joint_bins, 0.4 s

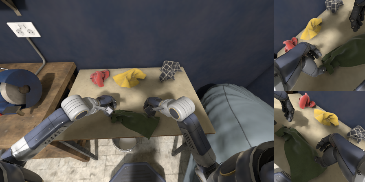R joints 59 17 -78 126 20 -88 25, 395 -77 881, -4 25 -97, 98 20 1, 25, tips 14 26 124, 23 66 127, 4 65 126, -13 64 122, -29 67 110. L joints 64 51 -92 124 37 -74 40, 413 114 885, -2 -15 -99, -96 29 -2, 38, tips 15 -20 125, 21 -74 126, 4 -73 125, -12 -74 121, -27 -76 109. Torso joints 546. Base. Head -3 50. Camera 109 -4 1403, 64 -4 -77, -5 -100 0

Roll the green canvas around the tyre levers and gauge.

140 141 124 125 166 127 83 106 129 128 128 128 129 128 128 132 128 128 130 128 128 130 128 131 141 122 123 156 149 79 101 128 128 128 128 128 128 128 128 128 128 128 128 128 128 128 128 128 128 128 128 128
